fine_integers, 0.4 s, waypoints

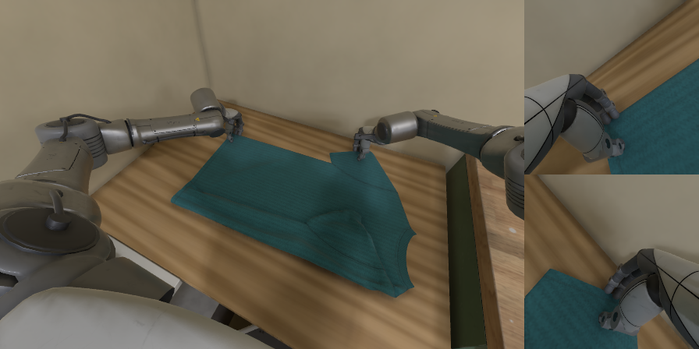R 829 -22 18, 3 1 -100, 95 32 3, 30, tips 15 28 134, 25 74 135, 6 74 135, -11 75 132. L 716 442 18, 3 0 -100, -100 0 -3, 32, tips 15 -26 134, 25 -74 135, 7 -74 135, -11 -75 131. Base. Head 26 49. Camera 126 36 596, 59 29 -75, 43 -90 0
82860,-2223,1775,18168,25388,337,2969,1487,2818,13423,2475,7397,13542,649,7417,13538,-1135,7527,13162,71567,44165,1758,-22080,22053,-271,3186,1458,-2628,13403,2531,-7424,13508,684,-7443,13532,-1109,-7451,13112,0,0,0,4492,8514

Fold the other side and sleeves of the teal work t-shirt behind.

82808,-2184,1540,18158,25398,324,2576,1488,3215,13356,2475,7097,13492,649,7216,13488,-1134,7127,13162,71589,44142,1409,-22096,22053,-270,2851,1454,-2908,13411,2481,-7324,13508,683,-7345,13531,-1109,-7201,13112,7,1,-1,4498,8514
